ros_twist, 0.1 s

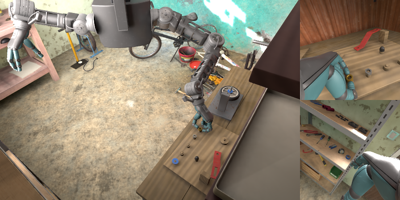R 454 -396 403, 9 12 -99, 85 -53 1, 96, tips 15 -12 123, 21 106 124, 4 106 125, -13 107 122. L 618 370 20, 31 -25 -92, -66 -75 -2, 11, tips 18 -28 106, 18 -65 107, 6 -44 74, -10 -40 66. Base. Camera 1237 128 882, -71 -1 -70, 5 100 -6

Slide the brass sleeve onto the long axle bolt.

right_twist: {linear: {x: 0.000, y: 0.000, z: 0.000}, angular: {x: 0.00, y: 0.00, z: 0.00}}
right_gripper: {position: 0.096}
right_thumb: {thumb_x: 0.000, thumb_y: 0.000, thumb_z: 0.000}
right_index: {index_x: 0.000, index_y: 0.000, index_z: 0.000}
right_middle: {middle_x: 0.000, middle_y: 0.000, middle_z: 0.000}
right_ring: {ring_x: 0.000, ring_y: 0.000, ring_z: 0.000}
left_twist: {linear: {x: 0.000, y: 0.000, z: 0.000}, angular: {x: 0.00, y: 0.00, z: 0.00}}
left_gripper: {position: 0.008}
left_thumb: {thumb_x: -0.003, thumb_y: -0.013, thumb_z: 0.000}
left_index: {index_x: 0.004, index_y: 0.011, index_z: 0.001}
left_middle: {middle_x: 0.000, middle_y: 0.000, middle_z: 0.000}
left_ring: {ring_x: 0.000, ring_y: 0.000, ring_z: 0.000}
cmd_vel: {linear: {x: 0.000, y: 0.000}, angular: {z: 0.00}}
